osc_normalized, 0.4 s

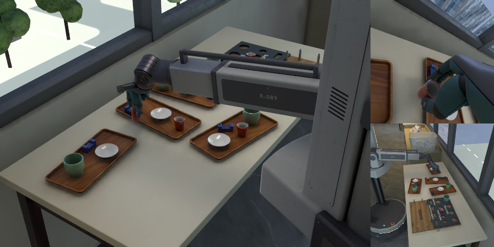R 691 271 900, 0 0 -100, 99 -13 0, 28, tips 15 26 121, 24 69 123, 6 69 123, -8 28 65, -17 31 57. Base. Camera -565 811 1755, 72 -42 -56, -51 -86 -2

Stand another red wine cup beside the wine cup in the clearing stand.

[0.189, -0.650, 0.035, 0.000, 0.000, 0.000, 0.73, 0.004, 0.024, -0.005, -0.004, -0.014, -0.001, 0.000, -0.012, -0.004, 0.000, 0.000, 0.000, 0.000, 0.000, 0.000, 0.000, 0.000, 0.000]
